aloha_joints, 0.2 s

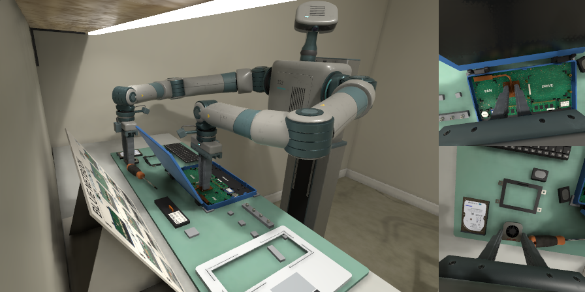R joints 78 37 -79 76 -100 91 37, 716 -293 38, 0 0 -100, -2 100 0, 51. L joints 83 21 -91 106 82 -88 -95, 546 33 35, 0 0 -100, 0 -100 0, 16. Torso joints 670. Base. Camera 955 699 462, -54 -77 -34, -83 55 6
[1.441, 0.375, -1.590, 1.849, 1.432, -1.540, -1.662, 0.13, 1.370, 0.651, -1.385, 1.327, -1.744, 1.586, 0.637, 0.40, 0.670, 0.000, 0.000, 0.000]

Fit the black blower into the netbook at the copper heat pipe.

[1.468, 0.383, -1.570, 1.863, 1.465, -1.563, -1.633, 0.13, 1.413, 0.674, -1.385, 1.408, -1.710, 1.630, 0.695, 0.32, 0.670, 0.000, 0.000, 0.000]
